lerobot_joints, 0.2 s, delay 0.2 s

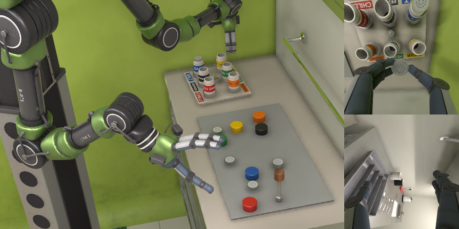R joints 9 -15 142 4 -88 -4, 532 -257 405, 98 -6 -20, 20 -2 98, 126, tips 0 -75 146, 12 74 147, -12 74 147. L joints 62 24 70 -31 -67 -127, 323 766 144, 0 0 -100, -33 94 0, 27, tips 0 21 144, 12 -22 146, -12 -24 146. Torso joints 753. Base. Camera 836 -1210 1246, -31 76 -57, 95 31 -10
{"right_j1.pos": 9.3, "right_j2.pos": -15.2, "right_j3.pos": 141.6, "right_j4.pos": 4.2, "right_j5.pos": -87.7, "right_j6.pos": -3.9, "right_grip.pos": 100, "right_thumb_x.pos": 0.0, "right_thumb_y.pos": -74.9, "right_thumb_z.pos": 145.6, "right_index_x.pos": 11.5, "right_index_y.pos": 73.7, "right_index_z.pos": 146.7, "right_middle_x.pos": -11.5, "right_middle_y.pos": 73.7, "right_middle_z.pos": 146.7, "left_j1.pos": 61.5, "left_j2.pos": 23.9, "left_j3.pos": 70.4, "left_j4.pos": -30.6, "left_j5.pos": -67.2, "left_j6.pos": -126.7, "left_grip.pos": 21, "left_thumb_x.pos": 0.0, "left_thumb_y.pos": 21.0, "left_thumb_z.pos": 144.0, "left_index_x.pos": 11.5, "left_index_y.pos": -22.4, "left_index_z.pos": 146.2, "left_middle_x.pos": -11.5, "left_middle_y.pos": -24.0, "left_middle_z.pos": 146.3, "t1.pos": 752.5, "forward.pos": 0.0, "left.pos": 0.0, "turn_left.pos": 0.0}

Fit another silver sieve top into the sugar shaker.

{"right_j1.pos": 9.4, "right_j2.pos": -15.2, "right_j3.pos": 141.6, "right_j4.pos": 4.2, "right_j5.pos": -87.7, "right_j6.pos": -3.9, "right_grip.pos": 100, "right_thumb_x.pos": 0.0, "right_thumb_y.pos": -74.8, "right_thumb_z.pos": 145.6, "right_index_x.pos": 11.5, "right_index_y.pos": 73.6, "right_index_z.pos": 146.8, "right_middle_x.pos": -11.5, "right_middle_y.pos": 73.6, "right_middle_z.pos": 146.8, "left_j1.pos": 66.1, "left_j2.pos": 28.0, "left_j3.pos": 62.5, "left_j4.pos": -31.1, "left_j5.pos": -63.1, "left_j6.pos": -126.5, "left_grip.pos": 9, "left_thumb_x.pos": 0.0, "left_thumb_y.pos": -2.7, "left_thumb_z.pos": 133.9, "left_index_x.pos": 11.5, "left_index_y.pos": -0.4, "left_index_z.pos": 138.2, "left_middle_x.pos": -11.5, "left_middle_y.pos": -2.0, "left_middle_z.pos": 138.3, "t1.pos": 752.5, "forward.pos": 0.1, "left.pos": 0.1, "turn_left.pos": 0.0}
